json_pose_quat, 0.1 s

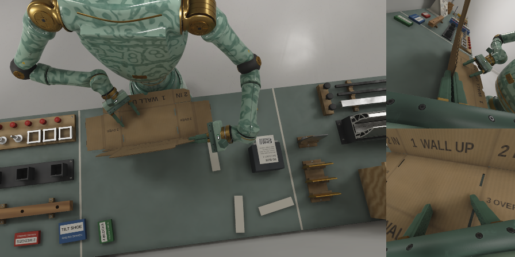R 295 -58 18, 56 49 -67, 66 -75 0, 75. L 415 227 161, 11 -94 -32, -93 -21 31, 2. Base. Camera 624 240 1160, -25 -1 -97, -3 100 0
{"right": {"position": [0.295, -0.058, 0.018], "rotation": [0.143, -0.855, -0.323, -0.379], "gripper": 0.075}, "left": {"position": [0.415, 0.227, 0.161], "rotation": [0.454, 0.689, -0.432, 0.365], "gripper": 0.002}, "base": [0.000, 0.000, 0.000]}

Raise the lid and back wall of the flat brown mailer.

{"right": {"position": [0.295, -0.059, 0.011], "rotation": [0.141, -0.859, -0.323, -0.371]}, "left": {"position": [0.450, 0.234, 0.142], "rotation": [0.509, 0.729, -0.357, 0.287], "gripper": 0.000}}
